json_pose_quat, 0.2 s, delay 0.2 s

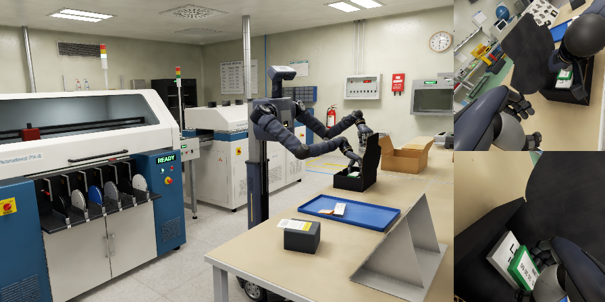R 567 9 909, 7 -49 -87, 100 3 6, 50, tips 15 16 124, 21 83 125, 4 79 125, -13 74 121, -27 88 110. L 527 254 1042, 10 -10 -99, -71 70 -14, 30, tips 15 -24 124, 21 -69 125, 4 -70 125, -12 -69 122, -28 -72 109. Base. Camera 1191 -1885 1428, -63 75 -19, 77 64 -3
{"right": {"position": [0.567, 0.009, 0.909], "rotation": [0.205, 0.678, 0.689, -0.154], "gripper": 0.050, "thumb": [0.015, 0.016, 0.124], "index": [0.021, 0.083, 0.125], "middle": [0.004, 0.079, 0.125], "ring": [-0.013, 0.074, 0.121], "little": [-0.027, 0.088, 0.110]}, "left": {"position": [0.527, 0.254, 1.042], "rotation": [0.025, -0.385, 0.920, -0.063], "gripper": 0.030, "thumb": [0.015, -0.024, 0.124], "index": [0.021, -0.069, 0.125], "middle": [0.004, -0.070, 0.125], "ring": [-0.012, -0.069, 0.122], "little": [-0.028, -0.072, 0.109]}, "base": [0.000, 0.000, 0.000]}

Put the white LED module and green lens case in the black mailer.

{"right": {"position": [0.567, 0.010, 0.878], "rotation": [0.204, 0.677, 0.690, -0.153], "gripper": 0.036, "thumb": [0.016, 0.040, 0.119], "index": [0.021, 0.065, 0.123], "middle": [0.004, 0.073, 0.123], "ring": [-0.013, 0.073, 0.121], "little": [-0.027, 0.089, 0.110]}, "left": {"position": [0.527, 0.255, 1.042], "ring": [-0.012, -0.070, 0.121]}}
